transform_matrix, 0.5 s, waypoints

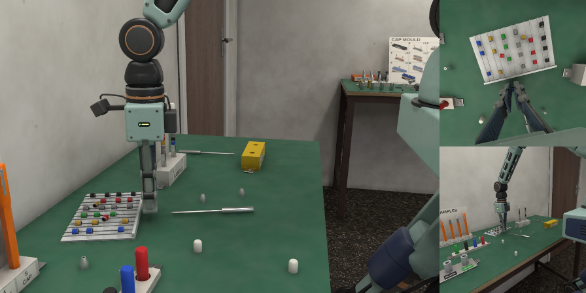R 545 85 38, 1 0 -100, 28 -96 0, 8. Base. Camera 298 717 340, 18 -94 -29, -98 -18 0
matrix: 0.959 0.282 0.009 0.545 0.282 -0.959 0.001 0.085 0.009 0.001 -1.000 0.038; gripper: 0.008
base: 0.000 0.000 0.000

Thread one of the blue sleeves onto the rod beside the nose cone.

matrix: 0.959 0.283 0.002 0.535 0.283 -0.959 -0.003 0.072 0.001 0.004 -1.000 0.025; gripper: 0.000
